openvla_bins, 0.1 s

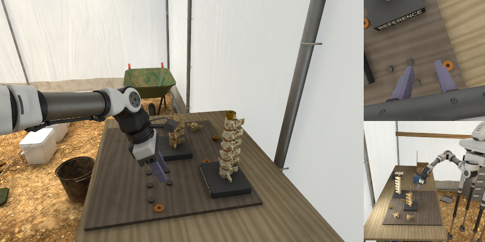R -54 140 625, 37 82 43, 6 45 -89, 39. Base. Camera 502, 0 -89 -45

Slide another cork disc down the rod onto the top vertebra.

126 135 124 129 141 135 91 128 128 128
